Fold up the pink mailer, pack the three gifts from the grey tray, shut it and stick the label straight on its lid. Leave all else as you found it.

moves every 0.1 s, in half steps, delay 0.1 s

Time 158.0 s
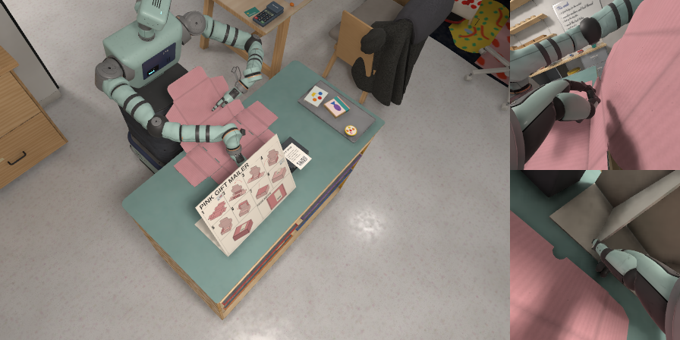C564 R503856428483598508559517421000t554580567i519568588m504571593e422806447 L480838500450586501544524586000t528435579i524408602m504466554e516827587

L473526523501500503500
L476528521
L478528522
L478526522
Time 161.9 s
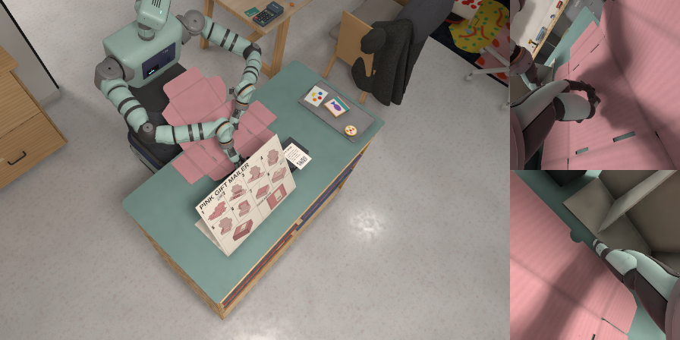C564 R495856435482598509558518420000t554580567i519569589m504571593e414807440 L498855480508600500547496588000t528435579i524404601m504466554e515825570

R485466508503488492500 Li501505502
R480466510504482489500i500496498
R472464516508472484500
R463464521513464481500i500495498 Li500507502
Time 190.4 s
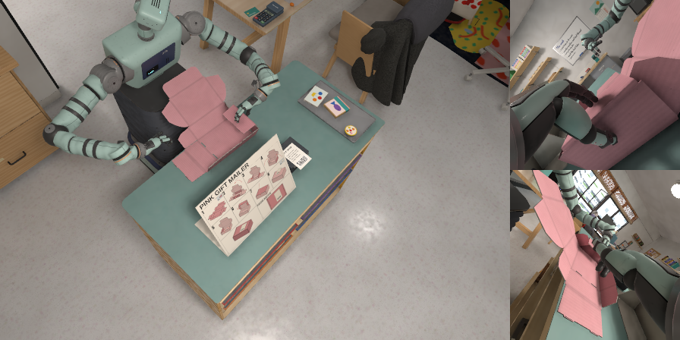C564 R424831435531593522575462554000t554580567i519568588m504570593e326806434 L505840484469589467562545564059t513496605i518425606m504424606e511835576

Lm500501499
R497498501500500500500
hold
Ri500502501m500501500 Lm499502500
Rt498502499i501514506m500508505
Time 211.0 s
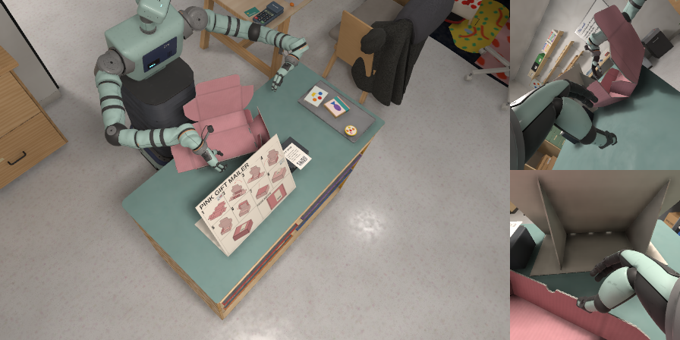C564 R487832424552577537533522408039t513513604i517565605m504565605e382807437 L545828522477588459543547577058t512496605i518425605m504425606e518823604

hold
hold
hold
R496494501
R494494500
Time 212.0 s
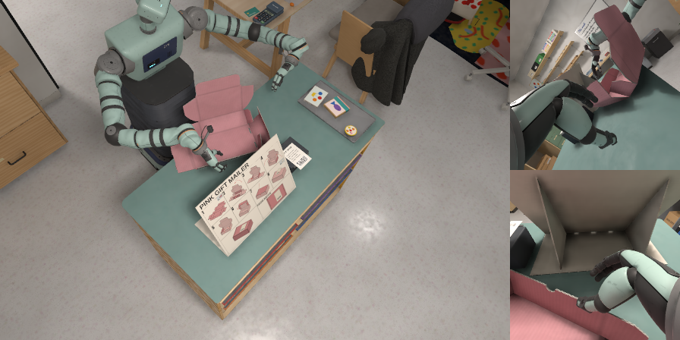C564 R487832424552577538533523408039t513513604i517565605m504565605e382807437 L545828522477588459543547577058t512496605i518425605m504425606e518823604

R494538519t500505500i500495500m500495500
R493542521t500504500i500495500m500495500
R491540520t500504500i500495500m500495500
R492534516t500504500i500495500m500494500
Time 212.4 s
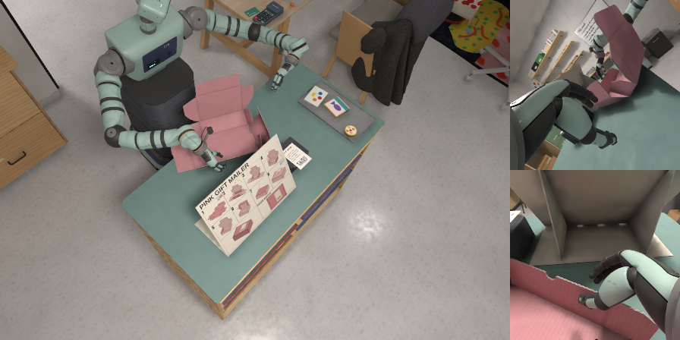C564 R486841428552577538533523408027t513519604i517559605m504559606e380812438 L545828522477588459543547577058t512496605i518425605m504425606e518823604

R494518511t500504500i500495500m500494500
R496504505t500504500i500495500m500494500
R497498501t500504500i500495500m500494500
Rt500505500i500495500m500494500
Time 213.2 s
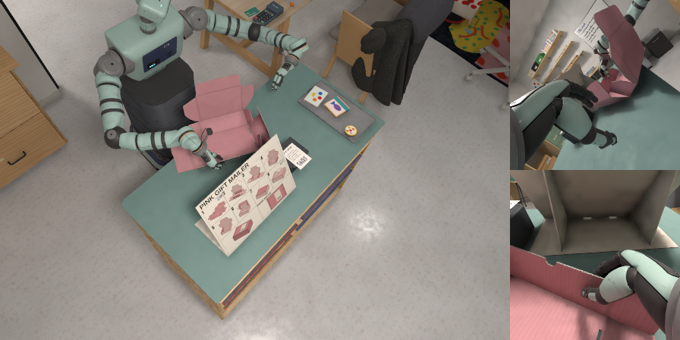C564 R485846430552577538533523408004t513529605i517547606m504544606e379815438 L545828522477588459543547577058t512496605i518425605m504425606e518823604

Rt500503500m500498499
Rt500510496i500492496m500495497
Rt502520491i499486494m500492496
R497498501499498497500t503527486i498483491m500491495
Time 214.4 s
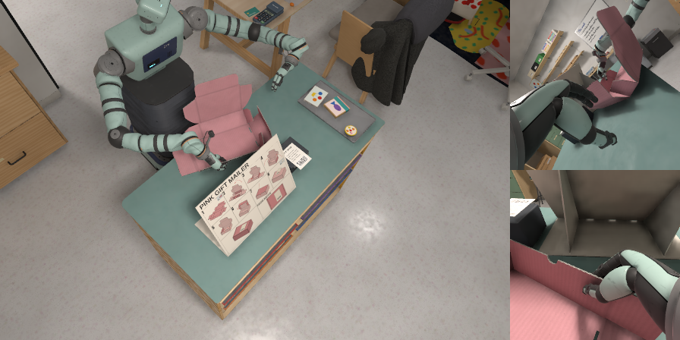C564 R489846429545577545546523414000t514533604i518543606m505541605e384815439 L545828522477588459543547577058t512496605i518425605m504425606e518823605

R524496497499476497500 L446494537520514485500
R522496497498480499500 L431494542520516479500
R520496498500482500500 L423500542518514477500
R519496500500482500500 L420506539514514477500
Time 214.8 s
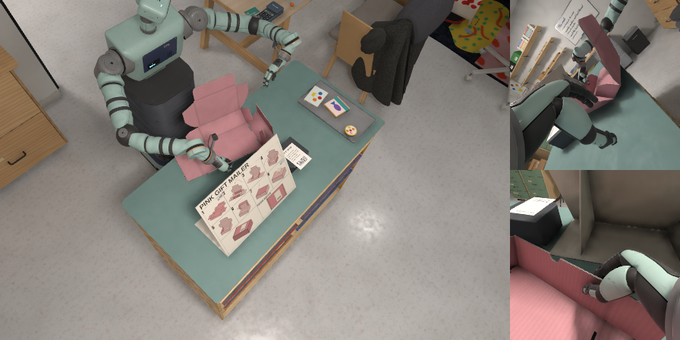C564 R495846428537577552561522424000t515533604i518543606m505541605e391815442 L534828529485595473555531578058t512496605i518425605m504425606e518819613

R517498499498484499500 L419510534508512475500
R513496500498488499500 L420512530506512477500
R508496501500492500500 L430512527504510480500
R504498501500496500500 L446508522503508484500
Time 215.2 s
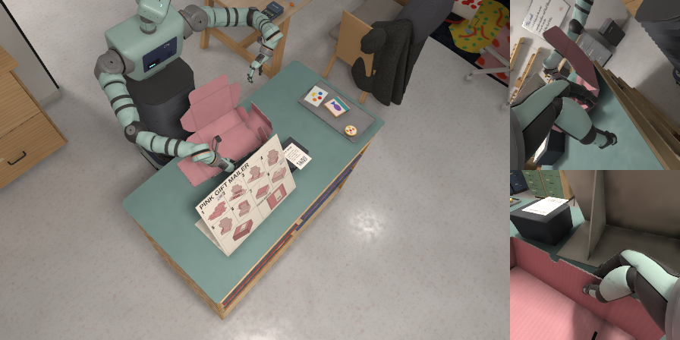C564 R499846428530577556570522432000t515532604i518543606m505541605e399814445 L518831537501598482566513574058t512496605i518425605m504425606e514817625

L469502511
L489498503501502498500
hold
hold
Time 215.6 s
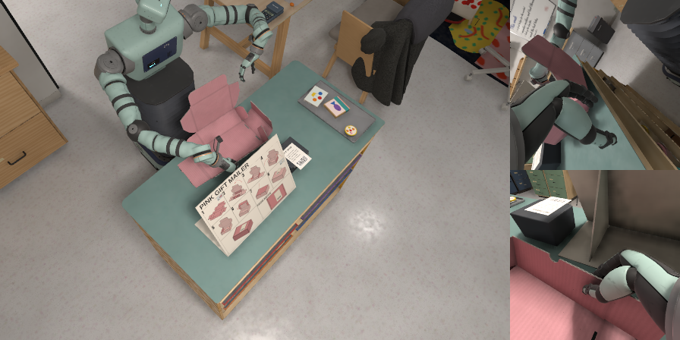C564 R500846428529577557571522433000t515532604i518543606m505541605e400813446 L511832540508598483569507572058t512496605i518425605m504425606e512817628

L483506488494506494500e501524485
L468516475490510486500e500542475
L458526463485516480500
L450530454480520477500
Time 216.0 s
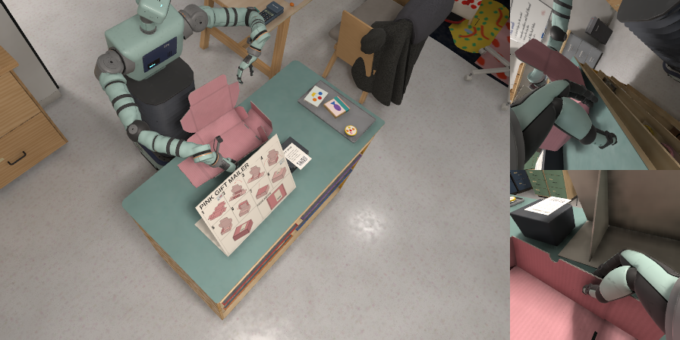C564 R500846428529577557571522433000t515532604i518543606m505541605e400814445 L508834537512597479572506569058t512496605i518425605m504425606e512821626

L446528448480518477500
L444526447482516479500
L445518444483512482500e488554441
L446512442485506487500e490548435
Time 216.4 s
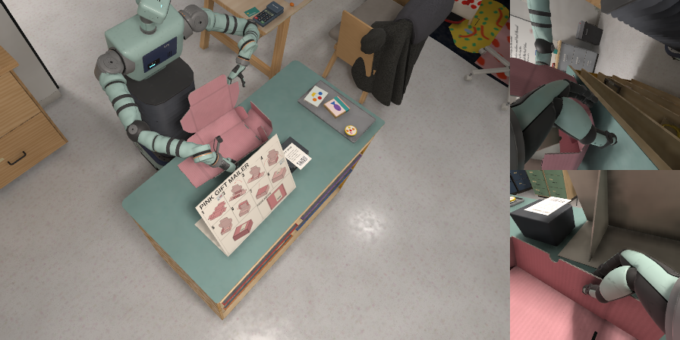C564 R500846428529577557571522433000t515532604i518543606m505541605e400814445 L497841525524590464582501558058t512496605i518425605m504425606e511833617

L446506440488502492500e491540432
R497496501500498500500 L449504439489500494500e488536429
L449504439489500494500e484534427
L448504441490500492500e479534430
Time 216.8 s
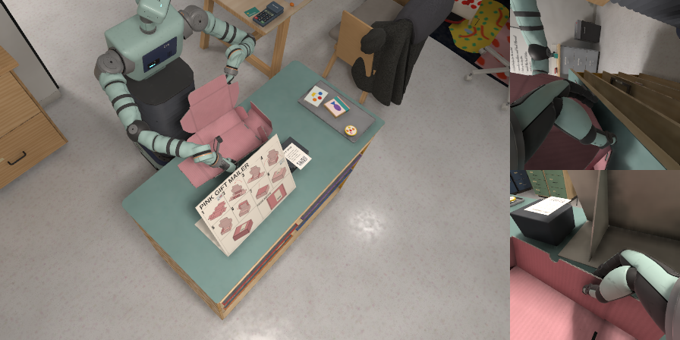C564 R500846428529577557571523434000t515532604i518543606m505541605e401813446 L486844511530584455583500556058t512496605i518425605m504425606e509842602

L456504443490500492500
L467500449491500495500
L482498458
L496496467
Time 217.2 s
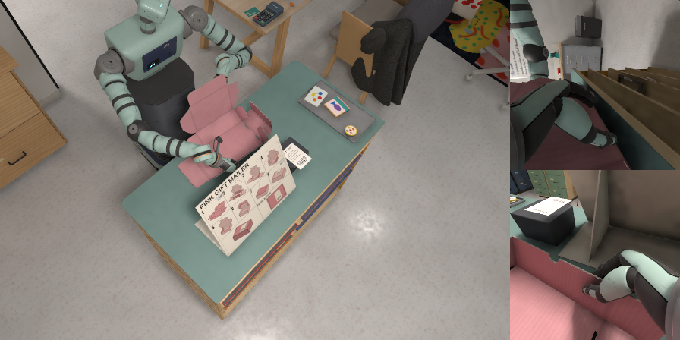C564 R500846428529577557571522434000t515532604i518543606m505541605e401813446 L477845498534579449583500555058t513496605i518425605m504425606e505847588

R497496503 L502494482
R494496504 L500490494501500503500
R491496508 L499486497503500503500
R490494511500498500500 L499482496505498504500
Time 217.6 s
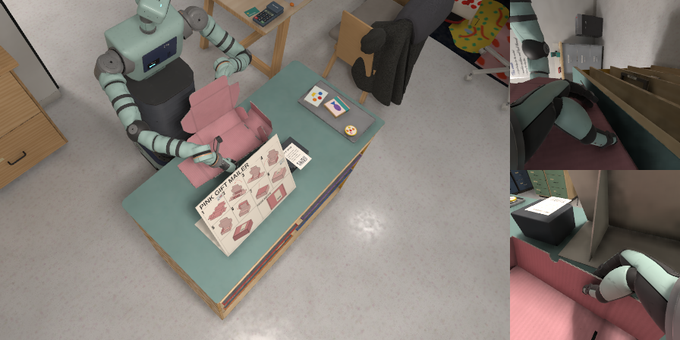C564 R499846428529577557571522434000t515533604i518543606m505541605e400813446 L477844493534579449583500556059t513496605i518425605m504425606e505847583

R487494515 L500480494509498505500
R486496516500498500500 L501476492511498506500m500500499
R484496516500496500500 L500474487510498508500
R484494518 L503476486512496508500e509474467
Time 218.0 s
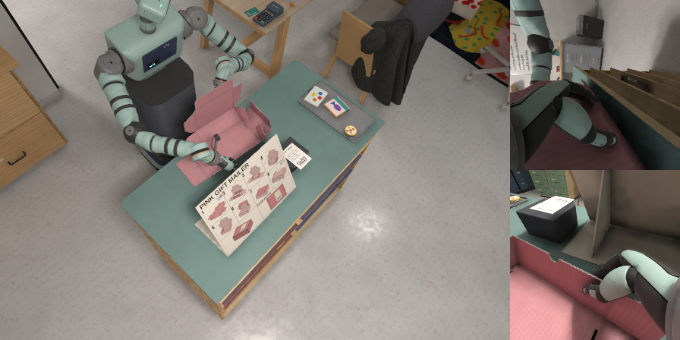C564 R497845431528577557572522434000t514532604i518543606m505541605e397814444 L477840492531584455582500557058t513496605i518425605m504425605e508841579

R482494517500496500500 L503476484512496508500t499501500m499499500
R481496519 L505478485512496508500
R483496520500496500500 L505482485512496508500
R483496520 L504484487510498508500t500499500
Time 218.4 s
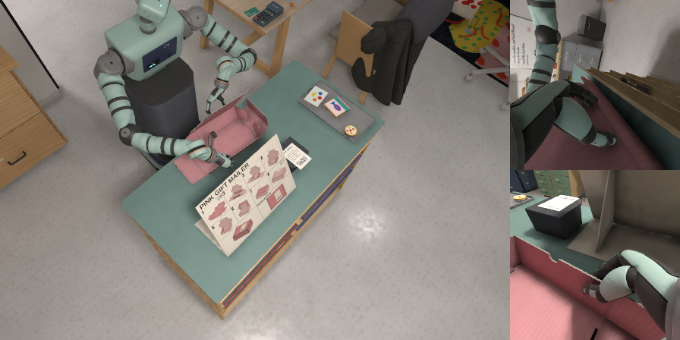C564 R494845434527577558574522436000t514532604i518543606m505541605e392815442 L478836489527589464581500559059t513497605i518425605m504425605e511834572

R484498518502496501500 L504488489509498509500t500499500
R484498516 L503492491510496508500m499499501
R487498515500498500500 L503494492509496505500
R489498513500498500500 L502494494505498504500
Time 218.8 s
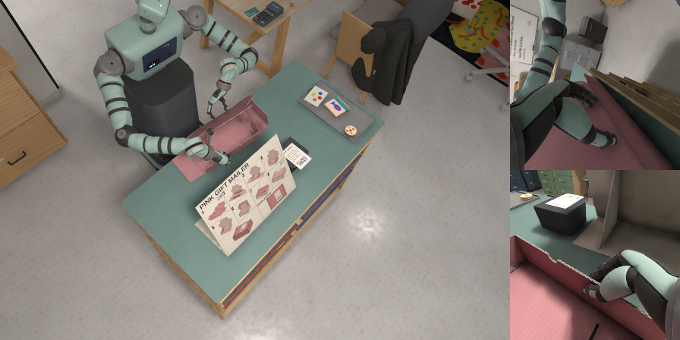C564 R491845437526577559575522438000t514532604i518542605m506541605e389816441 L479834486521594472580500560059t512496605i518425605m503425605e512829568

R492500510 L501496496503500503500
R494500506 L501498498
L500498500502498501500
hold
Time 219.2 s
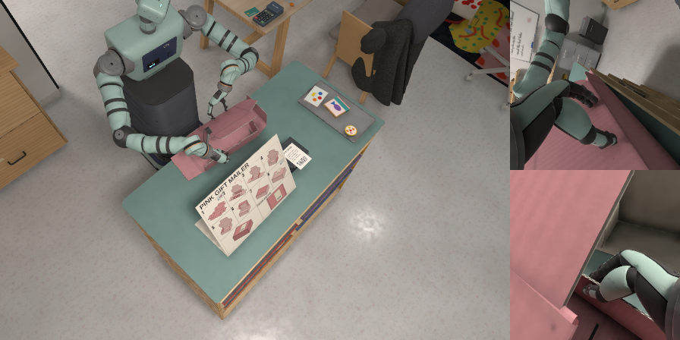C564 R489845439526577559575522438000t514532604i518542605m506541605e387817441 L479834485519595475579500561059t512496605i518425605m503425606e512828567

R497500501500498500500 L500498500500500500500
Rt502526487i498484491m498493497
hold
hold
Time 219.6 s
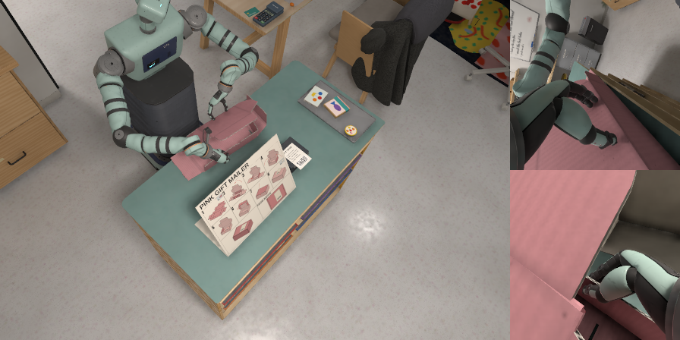C564 R489845439526577559576522439000t514532604i518542605m505541605e387817441 L479834485519595476579500561059t512496605i518425605m503424606e512828567

R497500501506500496500m501495498 L501498496500504500500m500501500
R496500501510500489500 L507500492500510500500
R496502501511500487500 L510500489500510500500m500500499
R496502501511500487500 L507498492500510500500
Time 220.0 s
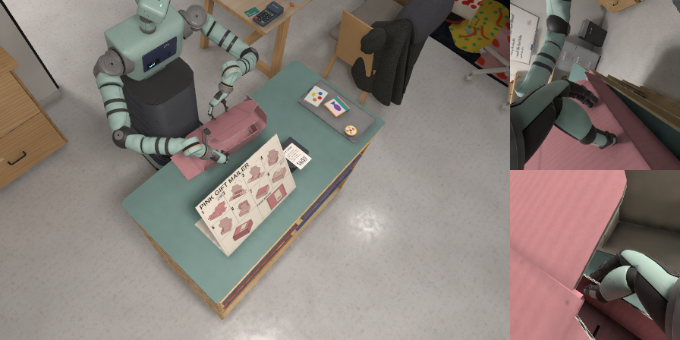C564 R489845439529573562577521439000t514532604i517542605m503541605e385819441 L480834484517595475582500558059t512496605i518425605m503425605e512828566

L492498510499506497500
L476500528
L468504544494500498500m500500501e500522525
L467510554493500496500e498532537
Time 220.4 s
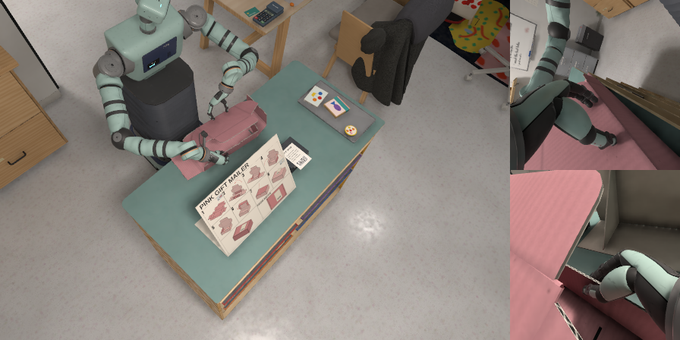C564 R489845439533569565578519440000t514532604i517542605m503541605e384821441 L479834485518595473584500554059t512497604i518425605m503425605e512828567

L472516560491500495500t501500500
L480518567487500494500
R499498502t501526487 L501518574489500494500
L522512579495500496500
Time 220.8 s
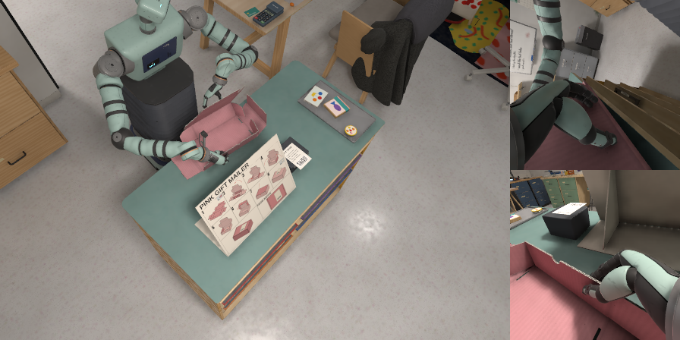C564 R489845439533569565578519440000t514532604i517543605m503541605e384821441 L473838498522592466584500554059t513496605i518425605m503424606e512835578

L534508581497500497500e502512596
L539504580e497508598
L548500577506502502500e501488593
L558494572513502506500e503470585
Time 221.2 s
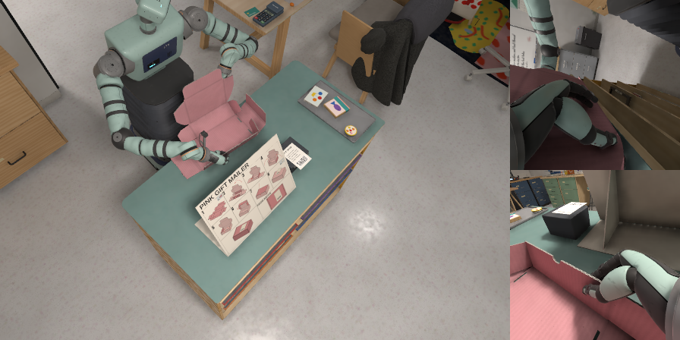C564 R489845439533569565578520440000t514532604i517543605m503540605e384822441 L480840515524590463584501554059t513497605i518425605m503425606e512838599

L563488570514500509500e502462577
L566486566516498509500e500460570
L575486561515496513500e499462559
Rt500526487 L582482553512494521500e497466546
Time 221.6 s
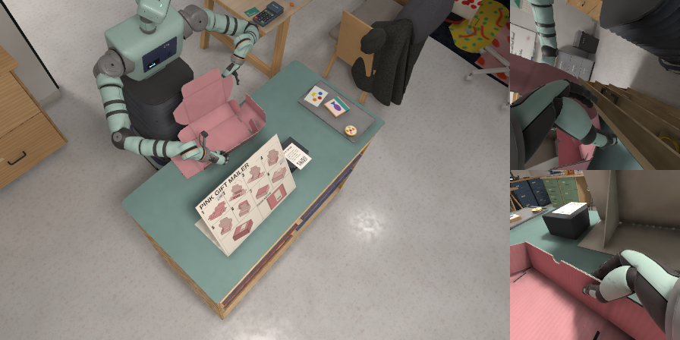C564 R489845439533569565578519440000t514532604i517543605m503540605e384821441 L493838530518594471584501554059t513497605i518425605m503425606e512830617

L594478534506486534500e501476523
L602474511500478544500e507486498
L598476484496478545500
L587482460493480540500
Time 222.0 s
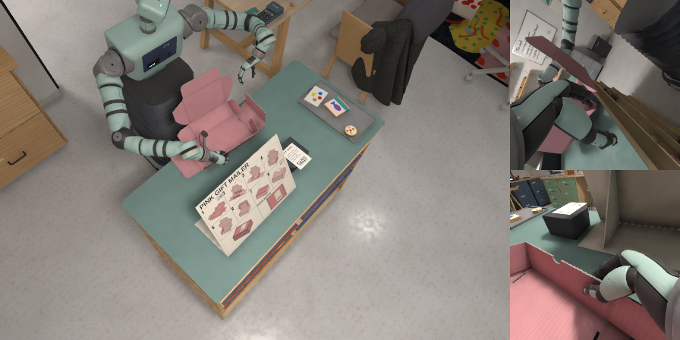C564 R489845439533569565578519440000t514532604i517543605m503540605e384822441 L513834538496597475576519562059t513497605i518425605m503425606e512825623

R496496499501498498500 L564490435492482531500
R496496501 L546494420491486520500
L535498413491488516500
L531500413489490513500
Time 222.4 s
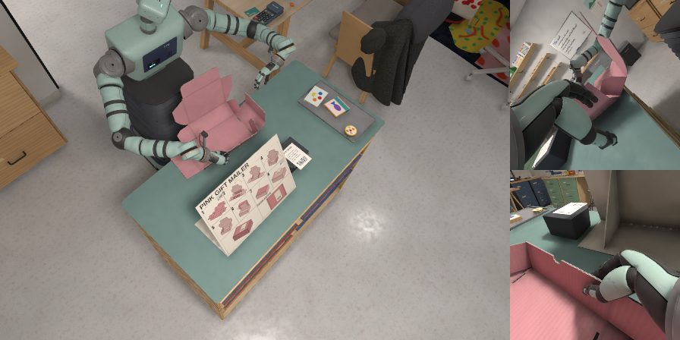C564 R489845439533568565578519441000t514532604i517543605m503540605e384822441 L528833525476592468561540569059t513497605i518425605m503425606e516826609

L524500428491492509500
Rt499525487i499482491 L518498447493492508500
L510496470
hold
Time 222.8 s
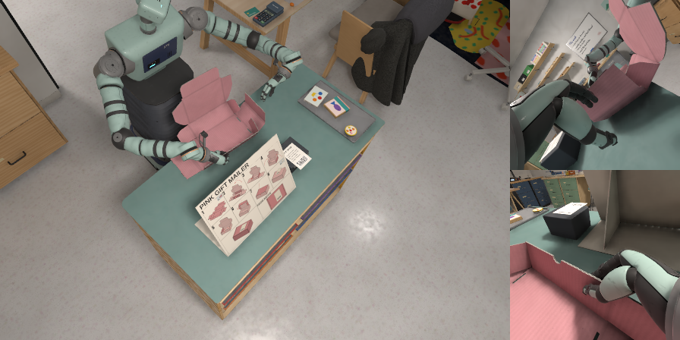C564 R489845439533568565578519441000t514532604i517543605m503540605e384822441 L534833509470587461553549569059t513497605i518425605m503425606e517828594

hold
hold
R506496500500498500500
R515496499500496500500
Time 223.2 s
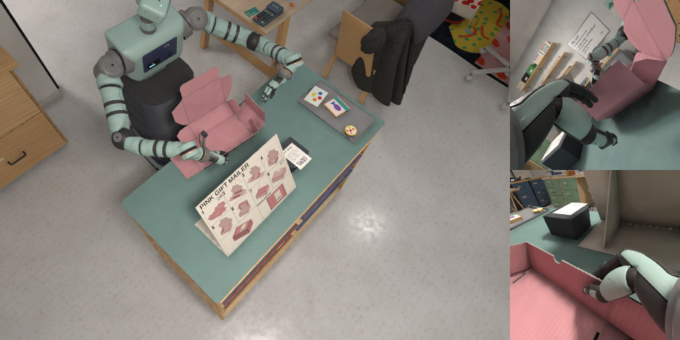C564 R489845439533568565578519441000t514533604i517543605m503541605e384822441 L535833508470587460552550569059t513497605i518425605m503425606e517828593

R527494496500492500500
R536494493500490500500
R540494494500488500500
R537496496500488500500
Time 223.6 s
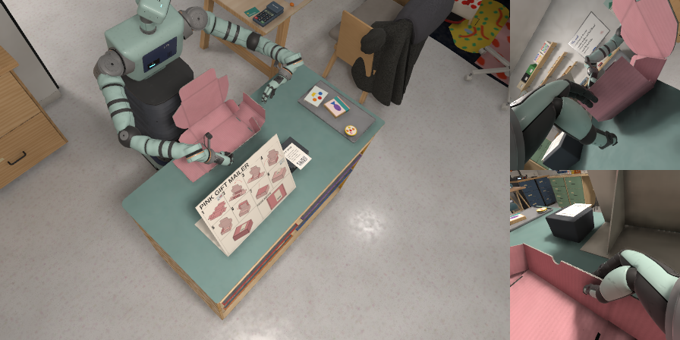C564 R495845438529568567581520445000t514533604i517544605m503541605e392820444 L535833507470587460552550570059t513497605i518425605m503425606e517828593

R528496497499492497500
R518496497499494497500
R506496500 L496496501
R499496502t498524488m501495497
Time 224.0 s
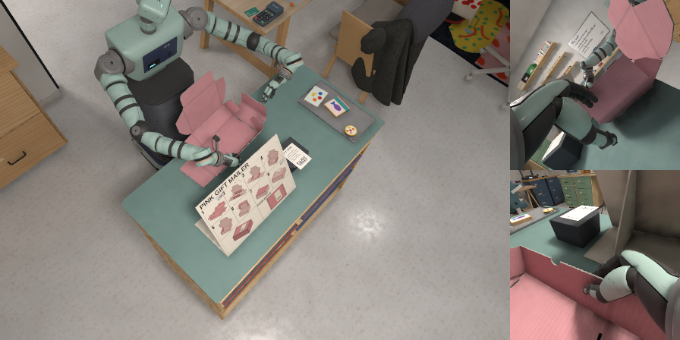C564 R502845437524568569585519452000t513533604i517544605m503541605e403817448 L535833507470587460552550569059t513497605i518425605m503425606e517828593

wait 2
Rt498518492i499485493m500496498
Rt499506498i500495498m500498499
Rt500499500i499501500m500501500
Ri499501500m500502500
